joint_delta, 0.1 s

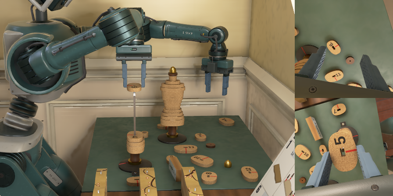R joints 118 33 -96 120 -65 101 -3, 329 -134 277, -1 -25 -97, -100 2 0, 44. L joints 98 5 -111 31 -68 87 72, 639 131 181, 0 0 -100, 74 -67 0, 61. Torso joints 345. Base. Camera 317 -1600 644, 4 96 -27, 100 -4 0

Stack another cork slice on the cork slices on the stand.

R495500496504493495502498 B500500500
